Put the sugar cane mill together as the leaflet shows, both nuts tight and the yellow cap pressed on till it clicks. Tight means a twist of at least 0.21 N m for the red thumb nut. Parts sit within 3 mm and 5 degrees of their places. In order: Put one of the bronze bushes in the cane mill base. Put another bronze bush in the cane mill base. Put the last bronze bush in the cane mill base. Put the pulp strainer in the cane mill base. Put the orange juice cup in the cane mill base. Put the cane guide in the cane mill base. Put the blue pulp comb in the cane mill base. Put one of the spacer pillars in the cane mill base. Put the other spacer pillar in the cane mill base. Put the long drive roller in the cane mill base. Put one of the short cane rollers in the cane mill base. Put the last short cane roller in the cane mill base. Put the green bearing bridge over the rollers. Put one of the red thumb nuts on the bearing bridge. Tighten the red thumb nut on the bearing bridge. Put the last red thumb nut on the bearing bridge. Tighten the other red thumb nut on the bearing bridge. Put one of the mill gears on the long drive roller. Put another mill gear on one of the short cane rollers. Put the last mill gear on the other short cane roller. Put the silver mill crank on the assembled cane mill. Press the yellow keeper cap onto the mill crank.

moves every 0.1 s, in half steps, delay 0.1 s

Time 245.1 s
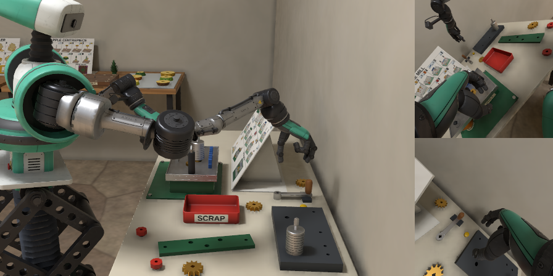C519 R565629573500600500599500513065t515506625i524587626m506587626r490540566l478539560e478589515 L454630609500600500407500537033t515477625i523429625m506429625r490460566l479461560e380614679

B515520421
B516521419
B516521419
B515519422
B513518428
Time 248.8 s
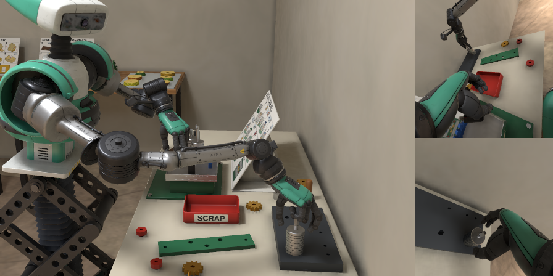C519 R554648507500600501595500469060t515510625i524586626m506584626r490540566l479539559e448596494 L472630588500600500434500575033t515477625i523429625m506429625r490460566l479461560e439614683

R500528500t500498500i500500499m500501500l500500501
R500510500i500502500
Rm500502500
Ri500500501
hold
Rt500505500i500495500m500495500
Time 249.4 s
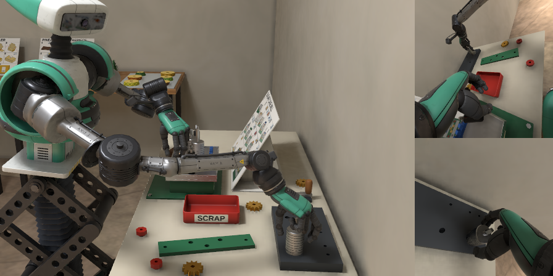C519 R554654507500600501595500469059t515510625i524584625m506584625r490540567l479539560e448598496 L472630588500600500434500575033t515477625i523429625m506429625r490460566l479461560e439614683

hold
Ri500495500m500495500
Rt500504500i500495500m500495500
Rt500504500i500495500m500495500
Ri500495500m500495500
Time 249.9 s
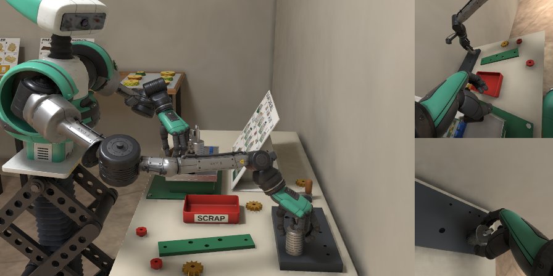C519 R554654507500600501595500469047t515516625i524577625m506577625r490540567l479539560e448598496 L472630588500600500434500575033t515477625i523429625m506429625r490460566l479461560e439614683

Rt500504500i500495500m500495500
Rt500504500i500501500m500495500
Rt499500500i500499500m500499500
Rt500511498i499494499m500495498r500500498l500500498
Rt501522495i499489498m500490496r500500497
Rt502524494i499488498m500489496l501500497
Rt502520495i499490498m500490497r500500497l501501497
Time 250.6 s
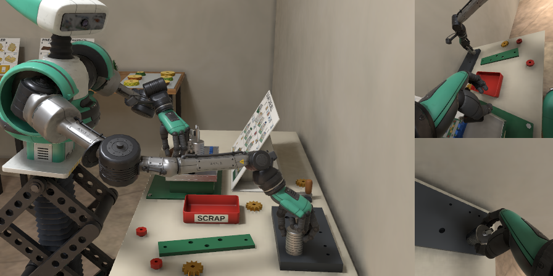C519 R554654507500600501595500469039t515519624i524574625m506572625r490540565l478539559e448598496 L472630588500600500434500575033t515477625i523429625m506429625r490460566l479461560e439614683

Rt502521495i499488498m499489497r500500497
Rl501501498
Rt502522495r500500497l500500498
hold
R499496502t502524494i498487497r500501497l500500498 L503494503
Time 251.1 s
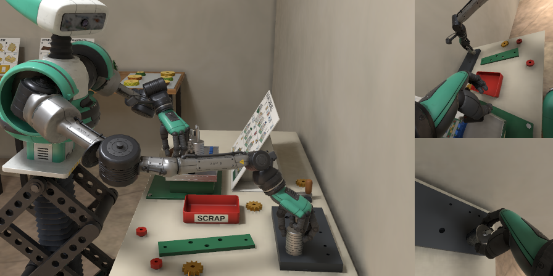C519 R554654507500600501595500469038t515520624i524574625m506572625r490540561l479540555e448598496 L472630588500600500434500575033t515477625i523429625m506429625r490460566l479461560e439614683

R499488502 L526468519500496500500
R499478502t502525493m500488496r500501497l500501498 L551438539500492500500
R500468500t502528493i499485497m500487496r500501498l500501498 L566418549500488500500
R500456500t503530491i499484496m500486495 L565416550500488500500
R500432500r500501499l500501499e503474490 L563416549500488500500
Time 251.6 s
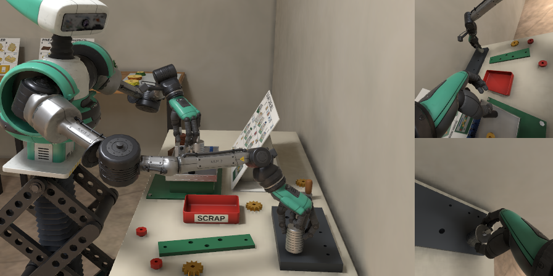C519 R554651507500600501595500469037t515520624i524574625m506571625r490541557l478541552e447598495 L482618595500600500429500571033t515477625i523429625m506429625r490460566l479461560e442609685

R499410502i498484496r500501499e506466487 L565416550500488500500
R499392502e506460487 L565416550500488500500
R496396502e508462491 L565416550500488497500
R497424500e507472495 L565416550500490497500
Re503488500 L560422547500490500500
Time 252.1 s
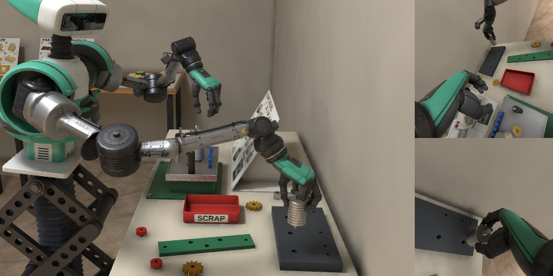C519 R555630507501600500595500469037t515520624i524574625m506571625r490542556l478542551e448591492 L499598607500600500423500563033t515477625i523429625m506429625r490460566l479461560e448599685

L540448530500492500500
R500494500
hold
hold
L496498502
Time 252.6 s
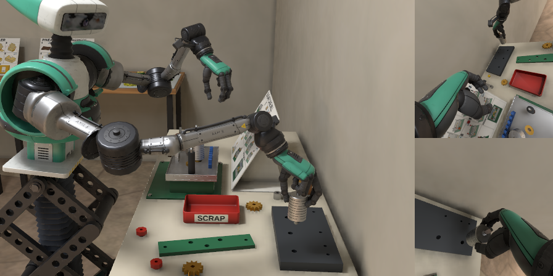C519 R555629507500600500595500469037t515520624i524574625m506571625r490542556l478542551e448589492 L506589612500600500420500560033t515477625i523429625m506429625r490460566l479461560e452593683

hold
hold
R499492502
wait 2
B499503496
B497511486
B494523471
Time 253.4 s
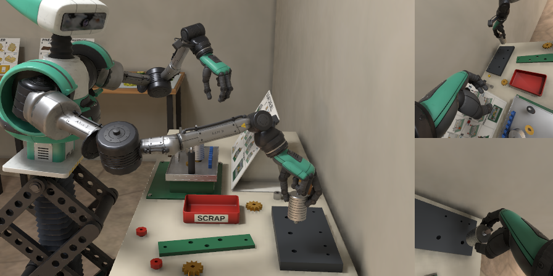C519 R554629507500600501595500469037t515520624i524574625m506571625r490542556l478542551e448589492 L506589612500600500420500560033t515477625i523429625m506429625r490460566l479461560e452593683

R495488506 B491535457
B490544446
B489550440
B489551438
R500496500 B489548441
